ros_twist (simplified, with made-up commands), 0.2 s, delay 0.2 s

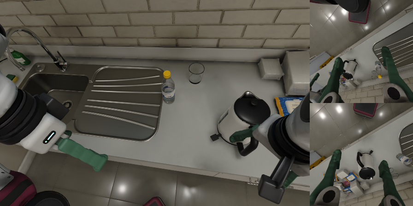R 518 44 367, 0 0 -100, 0 100 0, 100. L 232 262 445, 8 -14 -99, -40 90 -16, 100. Camera 332 88 741, 21 47 -86, 81 -58 -12

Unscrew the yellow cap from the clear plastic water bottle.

right_twist: {linear: {x: 0.000, y: 0.000, z: 0.000}, angular: {x: 0.00, y: 0.00, z: 0.00}}
right_gripper: {position: 0.100}
left_twist: {linear: {x: 0.123, y: 0.014, z: -0.007}, angular: {x: -0.57, y: 0.04, z: 1.26}}
left_gripper: {position: 0.100}
